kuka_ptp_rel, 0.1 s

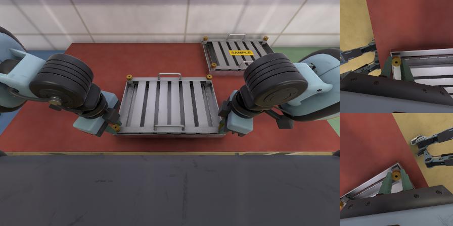R joints 106 49 -74 139 89 -100 -162, 340 -181 64, 0 0 -100, -94 33 0, 24. L joints 145 47 -117 139 -84 72 161, 339 184 63, 0 0 -100, 96 -28 0, 23. Torso joints 383. Base. Head 0 60. Camera 189 0 419, 50 0 -87, 0 -100 0

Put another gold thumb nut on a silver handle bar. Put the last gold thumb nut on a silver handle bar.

R: PTP_REL {A1 0.02, A2 -0.01, A3 0.01, A4 0.06, A5 0.02, A6 -0.01, A7 0.06}
R: GRIP(15.7)
L: PTP_REL {A1 -0.17, A2 -0.13, A3 -0.05, A4 0.02, A5 -0.24, A6 -0.10, A7 0.19}
L: GRIP(16.0)
